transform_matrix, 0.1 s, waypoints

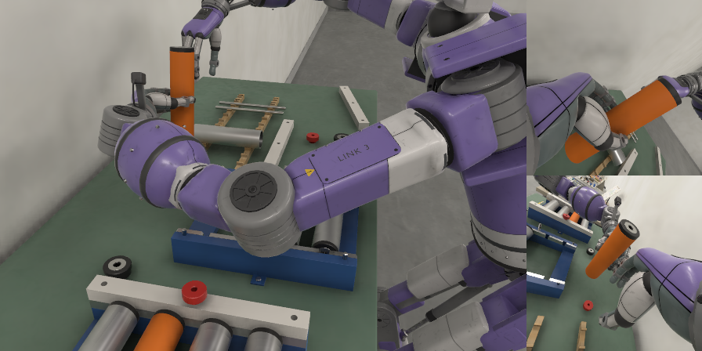R 579 -158 1037, 2 19 -98, 31 93 18, 54, tips 15 12 125, 23 81 126, 6 81 125, -10 40 66. L 585 -26 1021, -51 -85 -15, -86 50 8, 42, tips 15 -18 124, 21 -75 126, 3 -75 125, -13 -75 121. Base. Camera 243 773 1345, 18 -84 -51, -98 -21 1
right matrix: -0.950 0.311 0.022 0.579 0.310 0.933 0.185 -0.158 0.037 0.183 -0.982 1.037; gripper: 0.054; thumb: 0.015 0.012 0.125; index: 0.023 0.081 0.126; middle: 0.006 0.081 0.125; ring: -0.010 0.040 0.066
left matrix: -0.005 -0.863 -0.506 0.585 -0.173 0.499 -0.849 -0.026 0.985 0.083 -0.152 1.021; gripper: 0.042; thumb: 0.015 -0.018 0.124; index: 0.021 -0.075 0.126; middle: 0.003 -0.075 0.125; ring: -0.013 -0.075 0.121
base: 0.000 0.000 0.000

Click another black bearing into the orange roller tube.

right matrix: -0.950 0.311 0.023 0.579 0.310 0.933 0.185 -0.158 0.036 0.183 -0.982 1.037; gripper: 0.055; thumb: 0.016 0.012 0.125; index: 0.024 0.082 0.126
left matrix: -0.006 -0.863 -0.506 0.585 -0.171 0.499 -0.849 -0.026 0.985 0.082 -0.151 1.022; gripper: 0.027; thumb: 0.016 -0.042 0.119; index: 0.021 -0.061 0.122; middle: 0.004 -0.069 0.124; ring: -0.012 -0.071 0.120
base: -0.001 0.005 0.000
